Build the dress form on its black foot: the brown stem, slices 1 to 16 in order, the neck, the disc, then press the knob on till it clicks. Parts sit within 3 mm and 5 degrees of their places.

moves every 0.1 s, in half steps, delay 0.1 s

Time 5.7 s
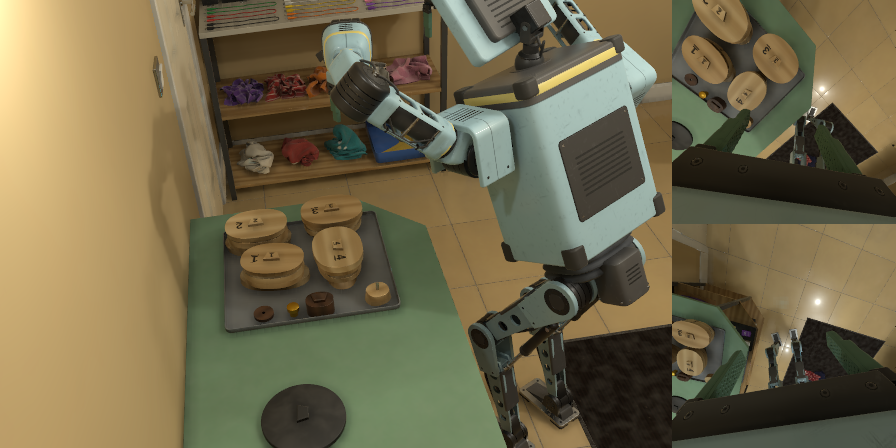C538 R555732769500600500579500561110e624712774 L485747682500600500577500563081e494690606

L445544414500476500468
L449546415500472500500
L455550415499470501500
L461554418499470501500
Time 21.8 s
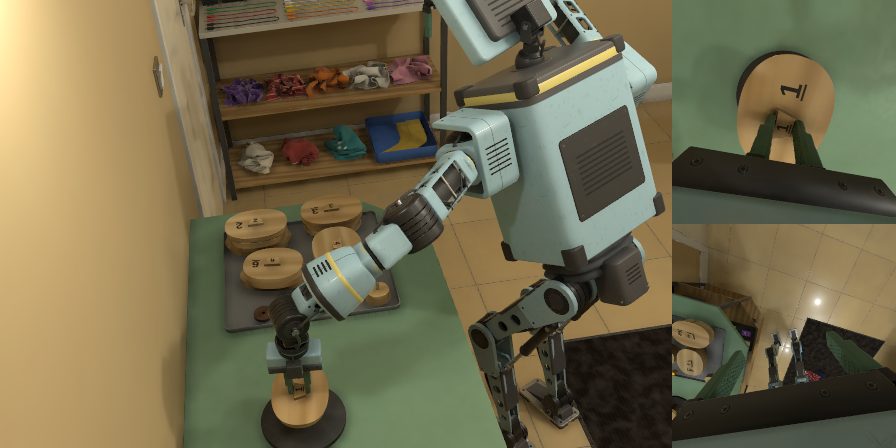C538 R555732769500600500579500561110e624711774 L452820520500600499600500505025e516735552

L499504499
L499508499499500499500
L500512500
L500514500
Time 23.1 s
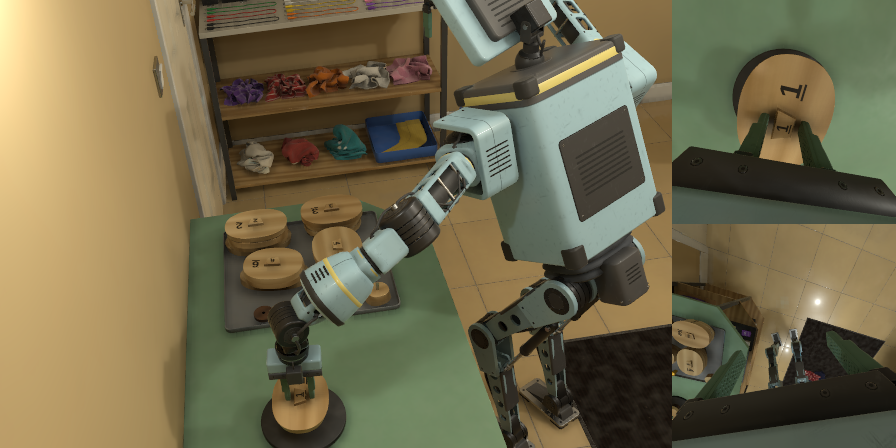C538 R555732769500600500579500561110e624711774 L452825520500600499600500505042e515738552

L499486507
L496464516
L491456540500496500500
L483466573500490500500
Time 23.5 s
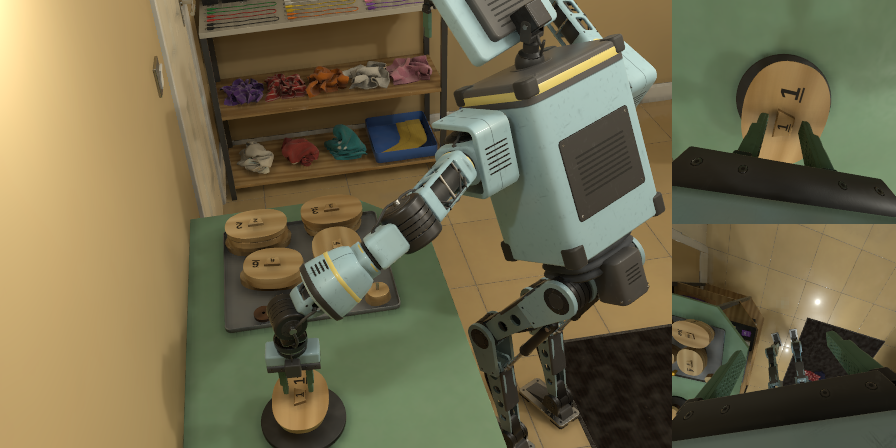C538 R555732769500600500579500561110e624711774 L452820522500600498600500505042e516735552

L476478598501484499500
L474488605501476499500
L474496605501468501500
L477500602501466501500
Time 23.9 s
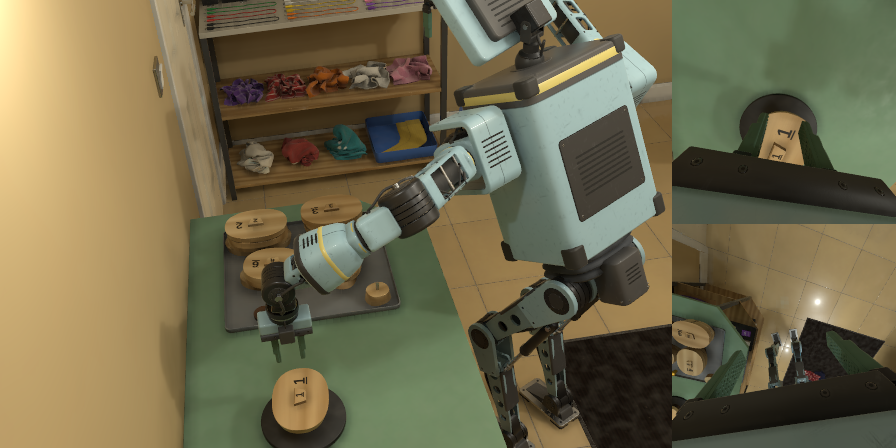C538 R555732769500600500579500561110e624711774 L446816543501600499598500519042e515727554

L476500603500464500500
L476502603500464500500
L476502600501464499500
L476500600501464499500
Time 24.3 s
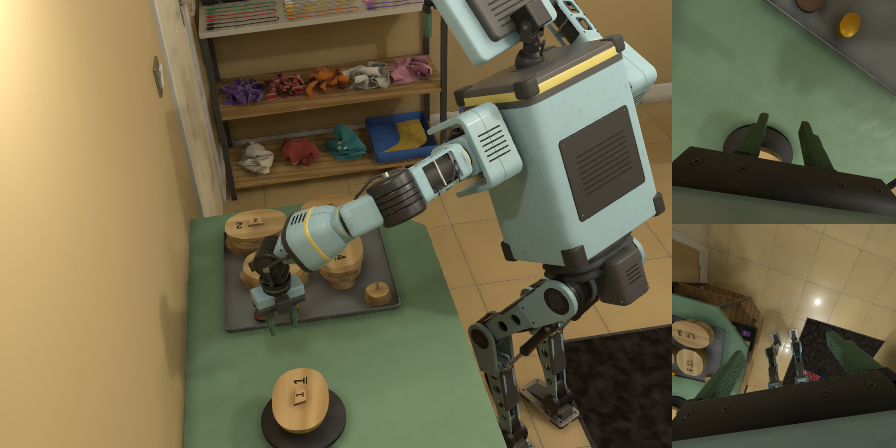C538 R555732769500600500579500561110e624711774 L441816565500600499590501545042e509724558

L476500600500462500500
L476502603501462501500
L477502602501464501500
L477502602500464500500
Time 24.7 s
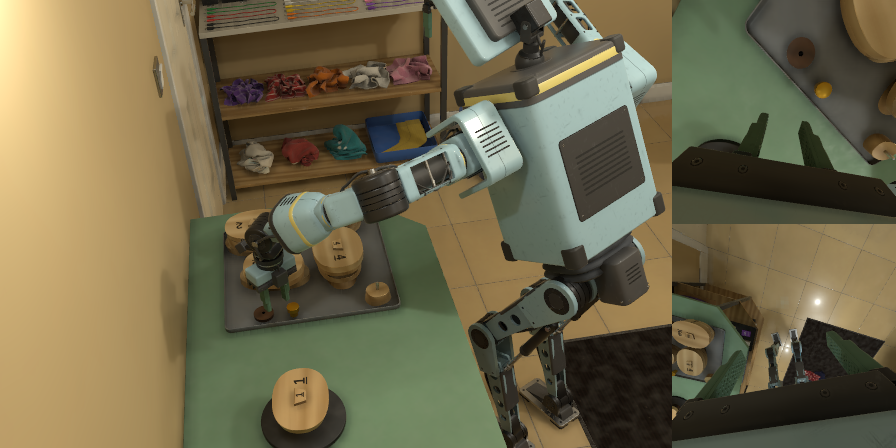C538 R555732769500600500579500561110e624711774 L435816586500600499574501567042e501726564

L476502603500464500500
L474502602500464500500
L476500600500464500500
L477502602500462500500
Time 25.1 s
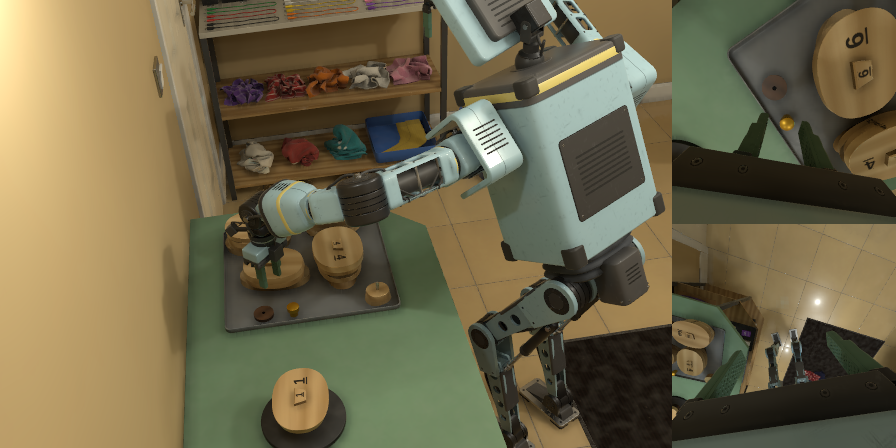C538 R555732769500600500579500561110e624711774 L430817608500600499554501584042e492732570

L476502600501462501500
L476502603501464501500
L477500602500464500500
L476502603500464500500
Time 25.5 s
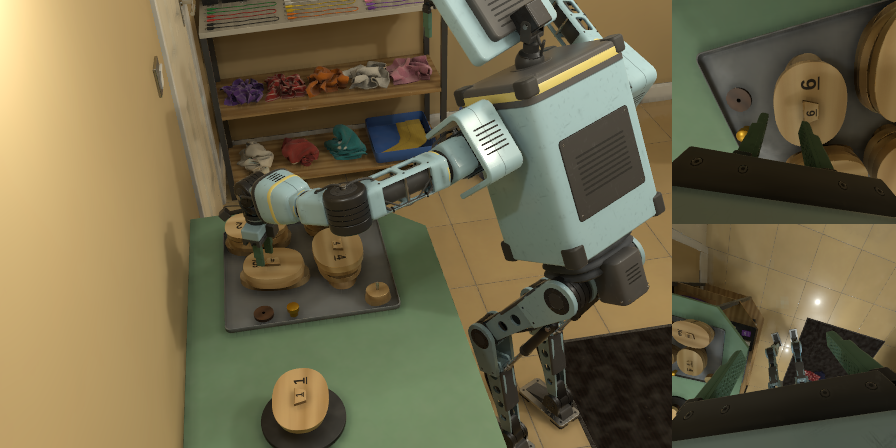C538 R555732769500600500579500561110e624711774 L425817630500600500529500596042e484745580

L474502602499464501500
L476502603499464501500
L477502602500468500500e473538592
L477504605501472501500
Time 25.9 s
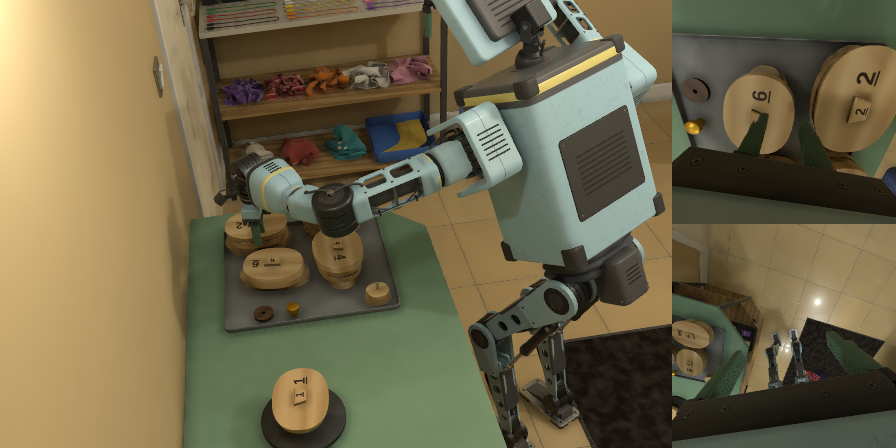C538 R555732769500600500579500561110e624711774 L419818652500600499502501600042e476758597

L476510603500478503500
L476516603501486501500
L481528578500494500500
L490540544
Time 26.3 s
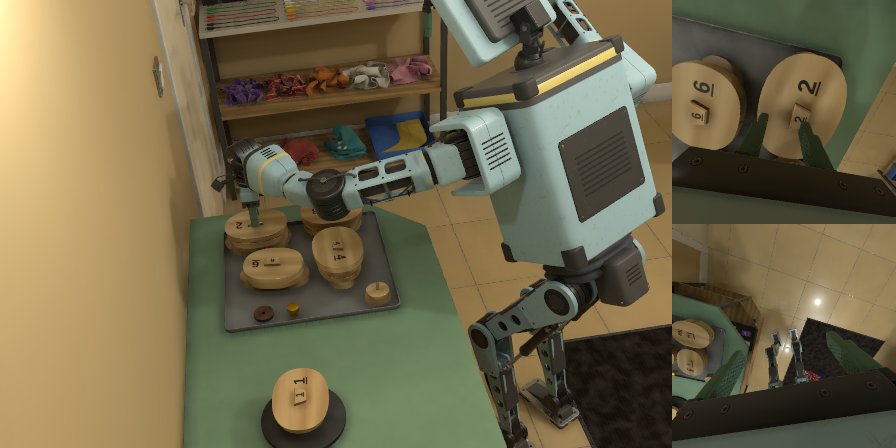C538 R555732769500600500579500561110e624712774 L414821674501600500488501599042e472764620

L496538516
L497520503
hold
hold
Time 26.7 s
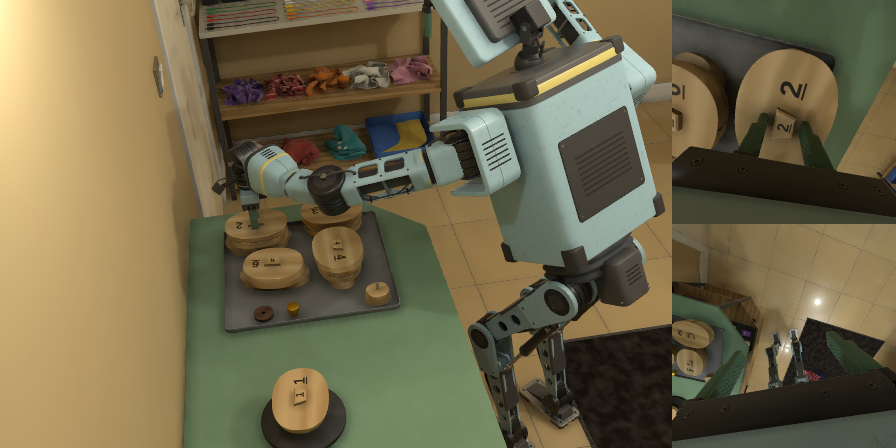C538 R555732769500600500579500561110e624712774 L413826677500600499488501599042e472767629

hold
L500500500500500500460
L500500500500500500460
L500500500500500500465
hold
